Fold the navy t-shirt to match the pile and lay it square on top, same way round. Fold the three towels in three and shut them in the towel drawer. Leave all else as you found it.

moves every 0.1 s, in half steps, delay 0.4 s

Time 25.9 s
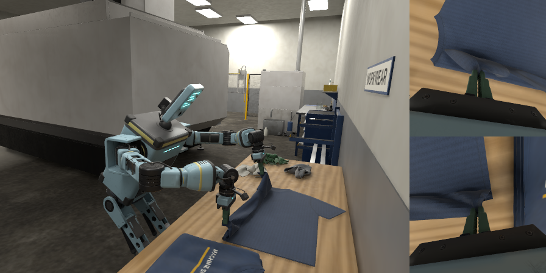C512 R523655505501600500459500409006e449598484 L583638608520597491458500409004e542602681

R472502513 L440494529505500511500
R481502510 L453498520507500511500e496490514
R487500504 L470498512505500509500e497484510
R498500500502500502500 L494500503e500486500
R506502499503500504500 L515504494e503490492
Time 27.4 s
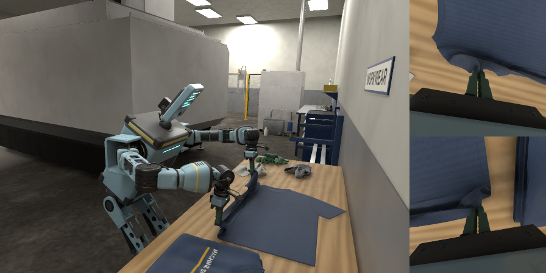C512 R517657507493600503459500409006e447598483 L572638612507600497458500409004e541598684

R511508495503500506500 L536530484499500496500
R510512497503500508500 L536536484497500496500
R509514495503500508500 L534542486
R509514495503500508500 L532546486499500496500
R509514493503500508500 L530548486499500496500
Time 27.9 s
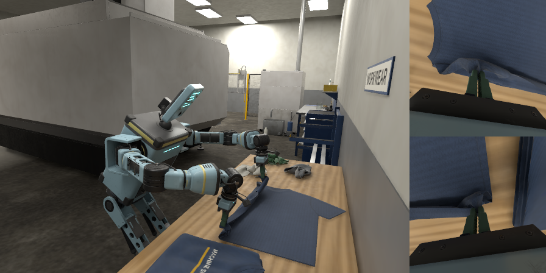C512 R522658505487599506459500409006e454599487 L586644606510599496458500409004e542600673

R506516497503500508500 L528550487499500496500
R504518499503500508500 L526556489499500496500
R502518498503500508500 L523552491499500496500
R502510498 L513532494
R500502498502500502500 L504510499
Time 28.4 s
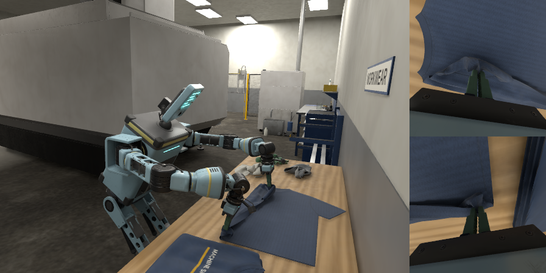C512 R525662503479597509459500409006e460602492 L596656602513599494458500409004e542605666

hold
hold
hold
R500502500500500500507 L500500500500500500508
hold
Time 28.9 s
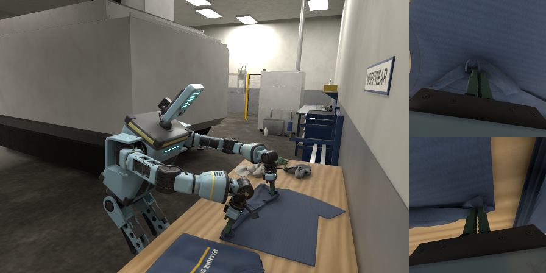C512 R525665503473596512459500409006e463604495 L600666600515599493458500409004e541610661

R500500500
hold
hold
hold
hold
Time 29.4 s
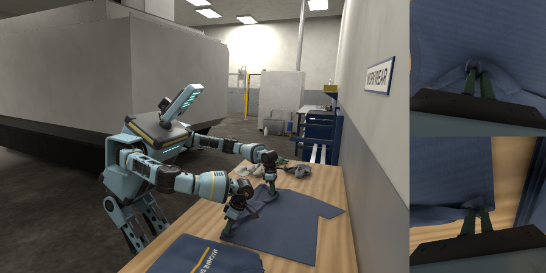C512 R525665503473596512459500409012e464604496 L600666600515599493458500409012e541610661

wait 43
R500500500500500500512 L500500500500500500512
hold
hold
hold
hold
hold
hold
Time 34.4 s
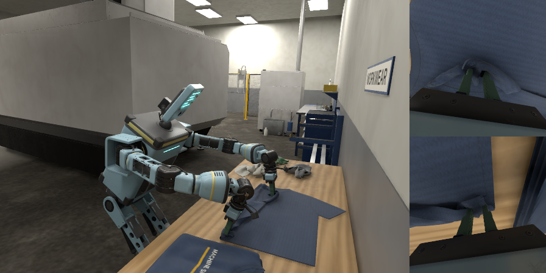C512 R525665503473596512459500409024e464604496 L600666600515599493458500409024e541610661

hold
hold
hold
hold
hold
hold
hold
hold
hold
hold
hold
hold
hold
hold
hold
hold
hold
hold
hold
hold
hold
hold
hold
hold
hold
hold
hold
hold
hold
hold
hold
hold
hold
hold
hold
hold
hold
hold
hold
hold
hold
hold
hold
R500500500500500500512 L500500500500500500512
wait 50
R502494498499500496500 L502494498498500498500
R504488497497500494504 L504486499498500498504
R508478497495500491500 L504474499498500498500
R510470497497500492505 L506466497
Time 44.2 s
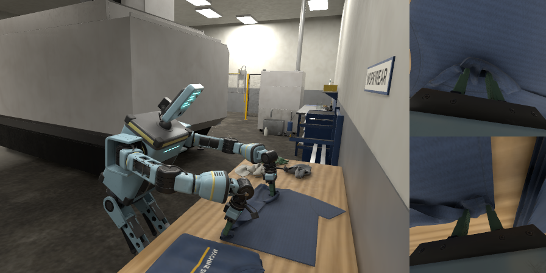C512 R525665503473596512459500409036e464604496 L600666600515599493458500409036e541610661

R511464495497500492500 L506460497500500498500
R511462495495500491500 L504458497499500496500
R513460494492500485500 L502456498497500494500
R515460492491500477500e475470477 L504454501495500489500
R519456490489500474500 L502452502496500487500
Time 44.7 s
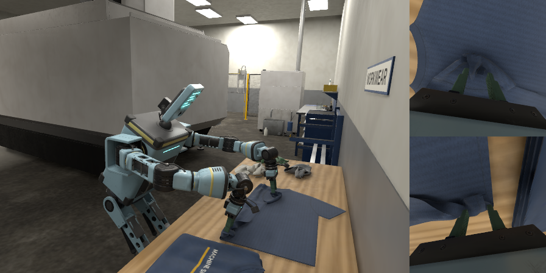C512 R527659502479597509459500409042e462602494 L602660600517598492458500409040e542608662

R522452489489500474500 L500452502496500487500e503476525
R524446487489500472500 L500446502494500487500e500476528
R524444485489500474500 L498446504493500489500e501480526
R524442487487500474500 L497442506495500489500
R528436485487500474500 L495436505495500489500
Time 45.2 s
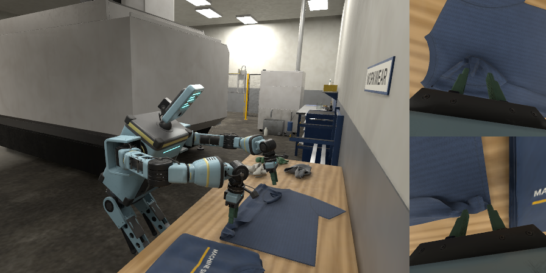C512 R532648500498600501459500409042e457595490 L602647600526596489458500409040e542604665

R528432483489500474500 L493434507493498489500
R526434485489500474500 L493438507495500489500
R517458490 L498460504497500492500
R506486497499500496500
hold
